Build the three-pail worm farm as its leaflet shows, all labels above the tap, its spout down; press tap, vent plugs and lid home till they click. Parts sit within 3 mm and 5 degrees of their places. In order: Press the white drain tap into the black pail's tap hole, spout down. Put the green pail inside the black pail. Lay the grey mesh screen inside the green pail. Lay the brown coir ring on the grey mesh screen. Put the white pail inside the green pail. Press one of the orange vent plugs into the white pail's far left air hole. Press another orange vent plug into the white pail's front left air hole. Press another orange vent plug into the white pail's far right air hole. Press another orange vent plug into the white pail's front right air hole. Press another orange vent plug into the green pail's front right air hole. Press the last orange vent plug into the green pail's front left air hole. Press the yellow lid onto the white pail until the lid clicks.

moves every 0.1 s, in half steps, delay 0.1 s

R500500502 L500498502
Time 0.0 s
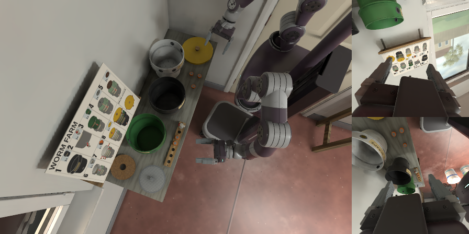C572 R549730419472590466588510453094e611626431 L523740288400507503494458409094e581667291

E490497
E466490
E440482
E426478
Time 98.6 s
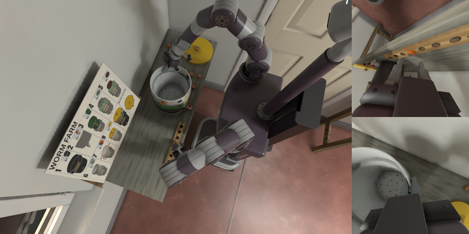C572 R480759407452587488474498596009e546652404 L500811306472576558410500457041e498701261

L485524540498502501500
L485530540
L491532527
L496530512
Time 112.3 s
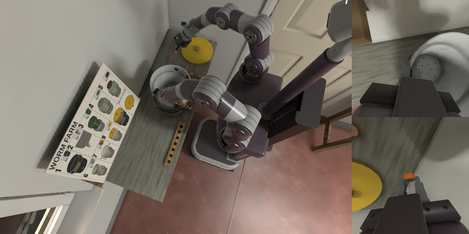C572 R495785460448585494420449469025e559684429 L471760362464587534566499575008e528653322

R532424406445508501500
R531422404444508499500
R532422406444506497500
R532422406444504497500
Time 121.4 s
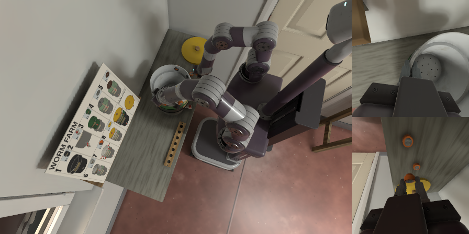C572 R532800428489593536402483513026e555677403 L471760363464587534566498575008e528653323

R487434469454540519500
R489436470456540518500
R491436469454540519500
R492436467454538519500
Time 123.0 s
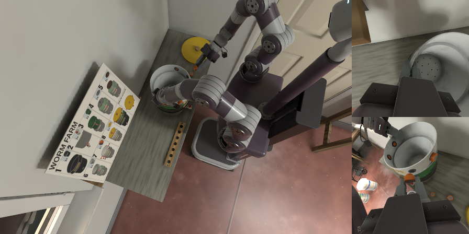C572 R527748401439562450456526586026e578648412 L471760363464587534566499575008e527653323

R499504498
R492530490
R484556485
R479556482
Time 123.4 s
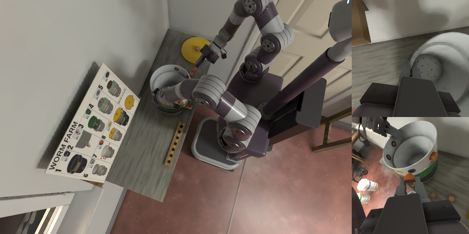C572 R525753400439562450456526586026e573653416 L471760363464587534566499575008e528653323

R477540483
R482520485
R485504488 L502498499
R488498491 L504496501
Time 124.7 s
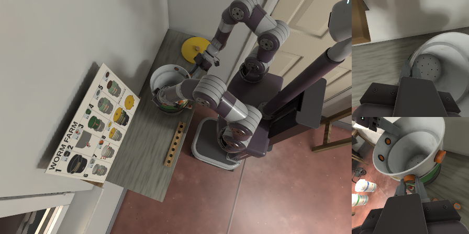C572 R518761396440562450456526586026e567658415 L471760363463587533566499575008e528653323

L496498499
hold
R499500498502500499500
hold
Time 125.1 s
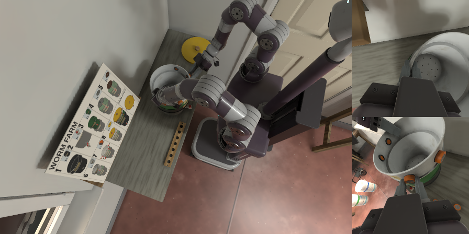C572 R518761396439562450456526586026e566658415 L470760363464587534566499575008e527653323

R502500499502500499516
hold
hold
hold
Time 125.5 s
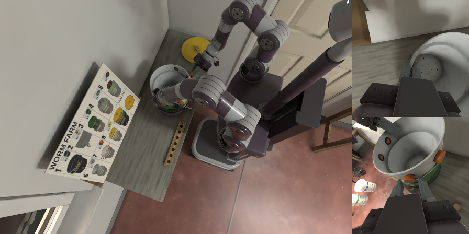C572 R518761396439562451456525586042e566658415 L470760363464587534566498575008e527653323

R507498502497502499500
R532502523491512493500
R554508542484522485500
R542522540473536474500
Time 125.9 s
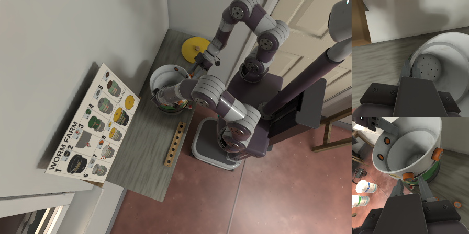C572 R522761399439563451462531587042e570658419 L470760363464587534566498575008e527653323

R518536532466546465500
R504540528464550466500
R502542529464552466500
R504540528464552466500
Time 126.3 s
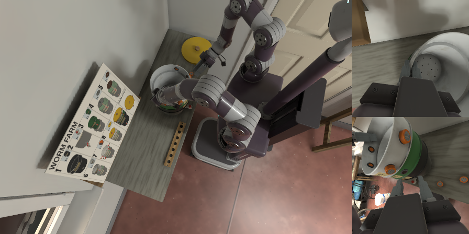C572 R526768406438565456498555584042e568662426 L471760363464587534566498575008e527653323

R504540528465552468500
R506540528464554471500
R504538528464554472500
R505538530464554472500
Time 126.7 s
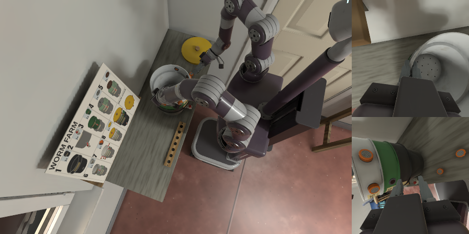C572 R527778413438568462543570557042e565669434 L470760363464587534567498575008e527653323

R504538528464554472500
R504540528463556475500
R506540528464556477500
R504538528464556477500
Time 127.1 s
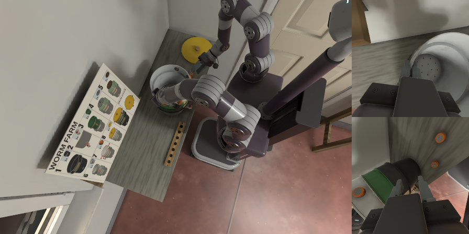C572 R527787419437571468572568511042e563676440 L470760363464587534567498575008e527653323

R504538528465556479500
R505538530465558479500
R504538528463558481500
R504540528462560484500
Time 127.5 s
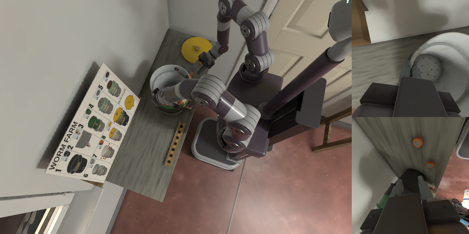C572 R528797427437574476575548454042e562686447 L470760363464587534567498575008e527653323

R504538528465558485500
R506538528465558485500
R504538528463560486500
R504538528464560488500
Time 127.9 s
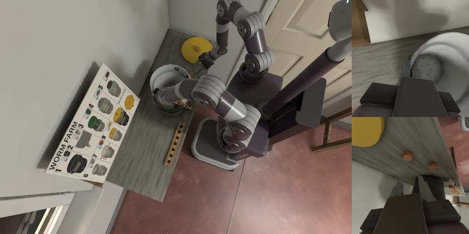C572 R529806434437576483548521415042e562695452 L470760363464587534567498575008e527653323

R503534526467554491500
R504520516479534495500
hold
hold
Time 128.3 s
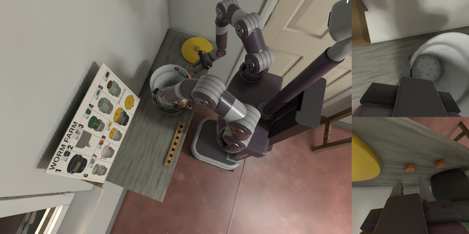C572 R529813438436576488518500402042e562700454 L470760363464587534567498575008e527653323

hold
hold
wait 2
R499498498
hold
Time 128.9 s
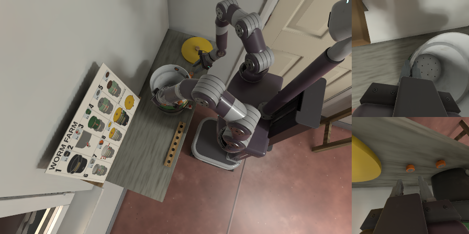C572 R529812438437576488518500402042e562700453 L470760363464587534567498575008e527653323

R501498497
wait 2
R478524491
R458548485499502498500
R468550488
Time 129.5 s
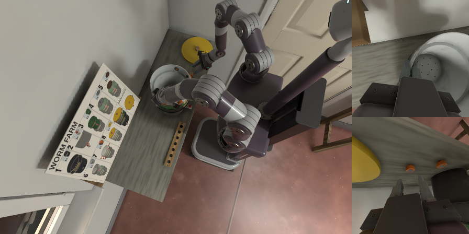C572 R527815437436576488518500402042e560702452 L471760363464587534566498575008e527653323

R487540494
R499522498
hold
hold
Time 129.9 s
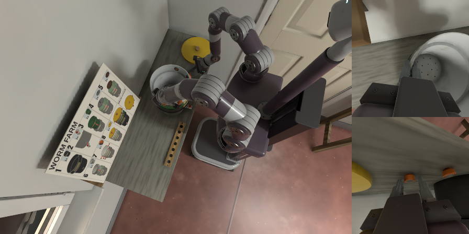C572 R523824436437577488518500402042e555711450 L470760363464587534567498575008e527653323

hold
R501498497500500500460
R501498497500500500460
R502498499500500500463
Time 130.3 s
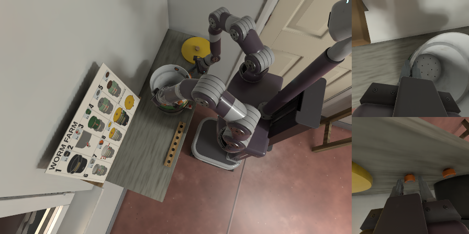C572 R523824436437577489518500402037e555711450 L470760363464587534567498575008e527653323

hold
hold
hold
R501470496503496501500
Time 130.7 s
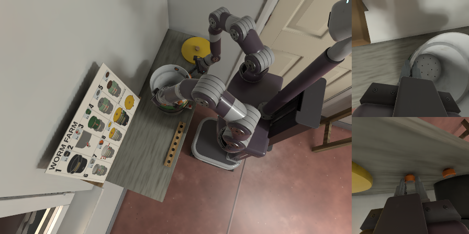C572 R523824436437577489518500402026e555711450 L470760363464587534567498575008e527653323

R502442493507488502500
R501438485515468505500
R500448477522448509500
R501456472526440512500
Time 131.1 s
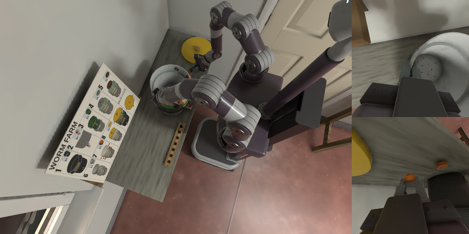C572 R523813434437576485534509406026e555701450 L470760363464587534566499575008e527653323

R502458471526438514500
R503458473525440516500
R503458473524440519500
R505456473525440521500
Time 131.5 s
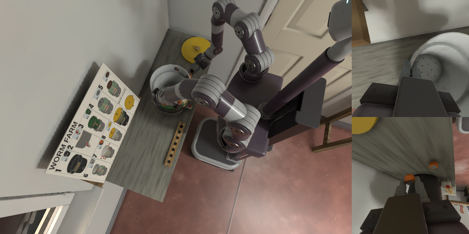C572 R523804429439574471569531435026e557693449 L470760363464587534567498575008e527653323

R505456473523442523500e509470490
R502458471524442525500e509474490
R502458471523442528500e505474492
R503456473522444530500e506476494
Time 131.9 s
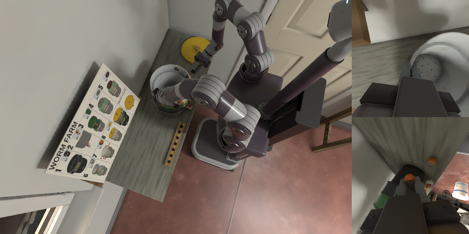C572 R524794422443570457581556483026e559684446 L470760363464587534566498575008e527653323

R503456473522446532500e507478491
R503458473521446535500e505478492
R503458473522448537500e504480492
R504456475521450539500e505480492
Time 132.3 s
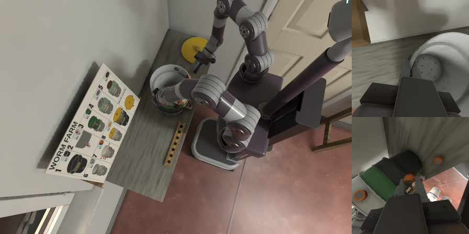C572 R524785417445564446562574525026e560679444 L470760363464587534566498575008e527653323

R503456473519450542500e505482490
R503456473520452544500e503484490
R504456475518454544500e503484490
R504456475518456544500e503486490
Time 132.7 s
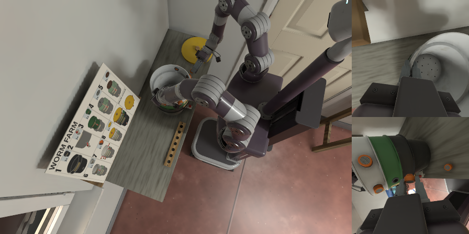C572 R525777413448557437527582551026e561676442 L470760363464587534567498575008e527653323

R504456475517456547500e502488489
R502456476516458550500e502490489
R503460478515464548500e504492488 Le503502501
R503474486509478531500
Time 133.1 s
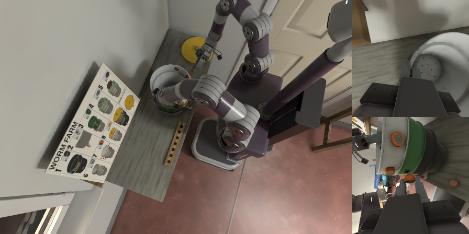C572 R525767408451548427479575563026e562672439 L471760363464587534566498575008e527653323

R502490493
hold
hold
hold
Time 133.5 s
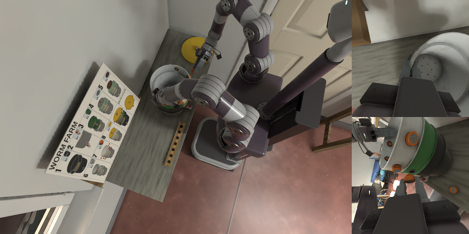C572 R525765406452545425468571563026e562672438 L470760363464587534567498575008e527653323

R499526475
R496550453
R491548452 L500498500
R486534462 L502498499
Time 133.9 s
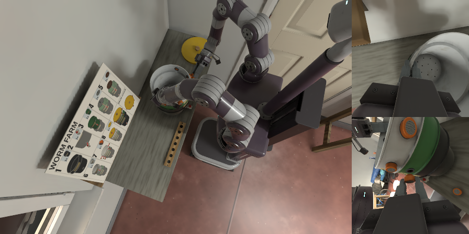C572 R524773399452545424468571562026e557679437 L471760363464587534567498575008e527653323

R485516476 L504498501
R486504486 L507498502
R488498491 L507498502
R490496495 L505498502
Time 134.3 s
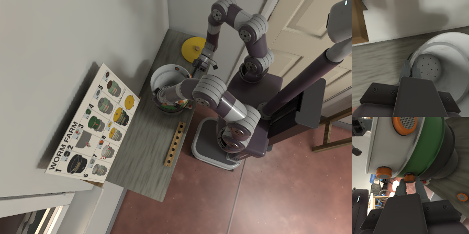C572 R520775395452545424468571563026e553680435 L472760363463587534566499575008e529653323

R489498493 L506498504
R487496492 L508500504
hold
hold
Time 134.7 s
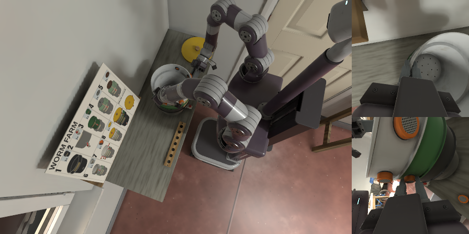C572 R519775395453546425469571563026e552680434 L472759363463587533566499575008e529653323

hold
hold
R497496499 L499502498
R500498500 L492504495
R501498502 L490502495
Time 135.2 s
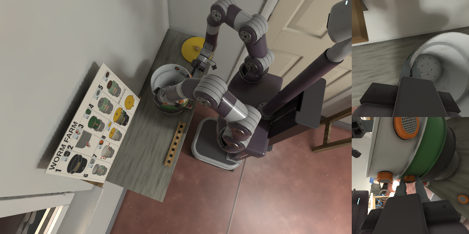C572 R519775395453545425468571563026e552680434 L471760363464587534566499575008e528653323

R503498501
L499498498499498503500
hold
hold
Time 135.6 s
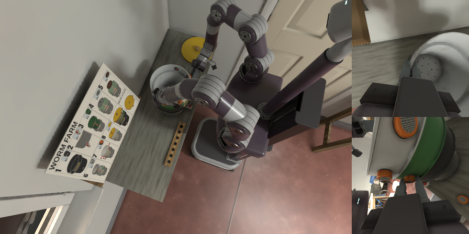C572 R519775395452545425468571563026e552680434 L471760363464587534566498575008e527653323

hold
hold
L498496501
L496496501
hold
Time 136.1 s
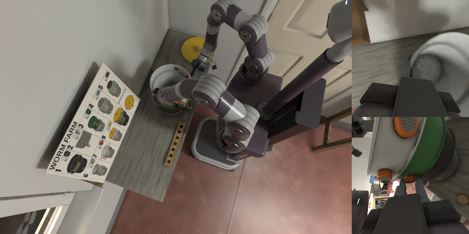C572 R519775395452545425468571563026e552680434 L470760363464587534566498575008e527653323

hold
hold
R501498497500500500514 L499498498499500503533
hold
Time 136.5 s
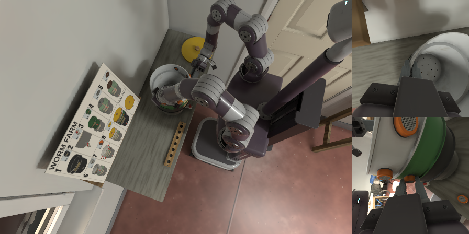C572 R519775395452545425468571563027e552680434 L470760363464587534566499575009e527653323

hold
hold
R516496509 L503476497
R543494525 L505442496
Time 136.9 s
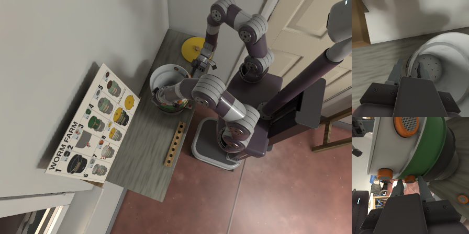C572 R519775395452545425468571563040e552680434 L470759363463587533566499575041e527653323

R541494536507502502500 L507424495
R502502542523506504500 L507428495
R466510542534508505500 L506438494
R451508546541510507500 L504456492
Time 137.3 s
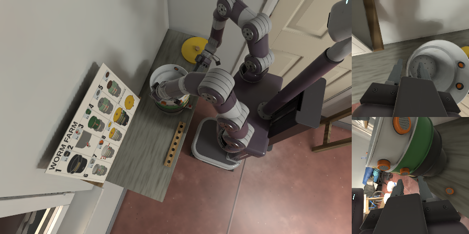C572 R523775404449552432469563571040e559677438 L471743363462586534566500575041e531641321

R443504553547510506500 L502482493
R438500557553512506500
R433492556555512505500
R429482551555512504500
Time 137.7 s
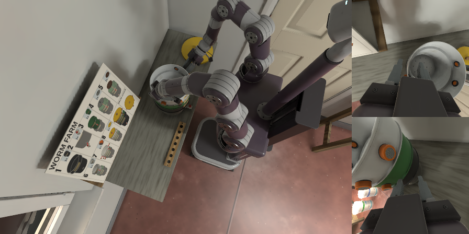C572 R509776416441570458473532591040e557670430 L471740362463587533566500575041e535639319

R423474547554512502500
R422462543551514501500
R420452544549518499500
R423446534539520496500
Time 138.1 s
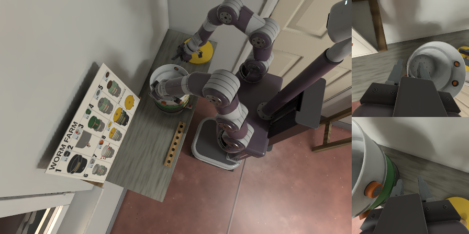C572 R490768428438579498484490598040e556662413 L471740362463587533566500575041e535639319

R426442518530522494500
R427442492518520491500
R429444464505516492500
R437452449497512492500
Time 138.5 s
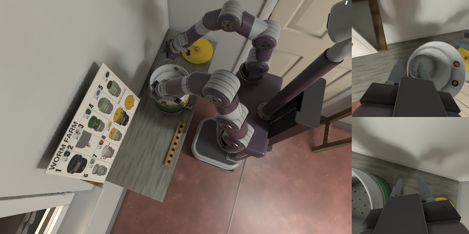C572 R473756427444581517497478597040e551658403 L471740362463587533566500575041e535639319

R450460446492506495500
R459466447488502496500
R460464442483502495500
R457454422477498496500
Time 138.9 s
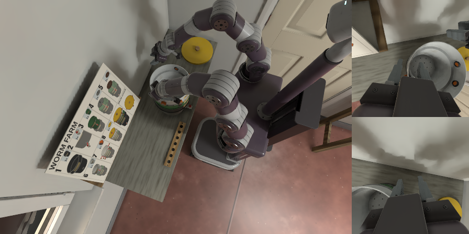C572 R464749416449585513500485599040e545652400 L471740362463587533566500575041e535639319

R458448415473494497500
R474464446481494501500
L502498499
R498496501
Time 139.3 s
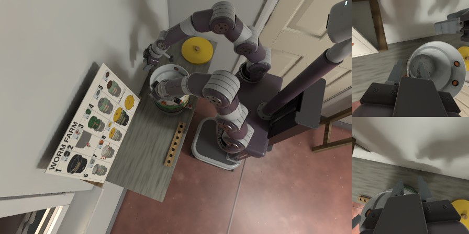C572 R457742402451587498496500600040e543652396 L471740362463587533566500575041e535638319

hold
R503498501
hold
hold
